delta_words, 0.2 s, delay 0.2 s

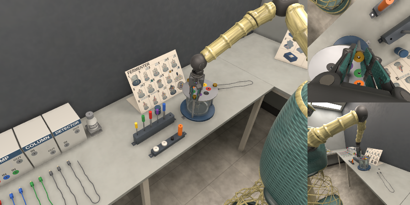R 214 913 1036, 0 100 0, -96 0 28, 22. Base. Camera 1112, -2 68 73, 100 3 0

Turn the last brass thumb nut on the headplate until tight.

R up 1 tipaway 0 open 13 B500500500
